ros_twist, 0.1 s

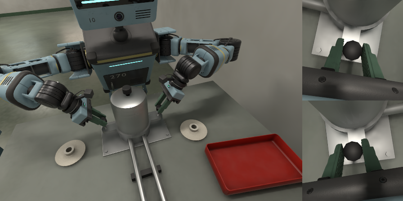R 446 -153 112, -3 57 -82, 100 6 0, 31. L 448 89 112, 0 -57 -82, -100 -1 0, 31. Base. Camera 908 -59 571, -73 18 -65, 28 96 -5

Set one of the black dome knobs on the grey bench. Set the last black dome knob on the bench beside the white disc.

right_twist: {linear: {x: -0.153, y: -0.039, z: -0.049}, angular: {x: -0.01, y: -0.02, z: 1.07}}
right_gripper: {position: 0.000}
left_twist: {linear: {x: -0.059, y: 0.188, z: -0.059}, angular: {x: 0.00, y: 0.00, z: 0.00}}
left_gripper: {position: 0.000}
cmd_vel: {linear: {x: 0.000, y: 0.000}, angular: {z: 0.00}}
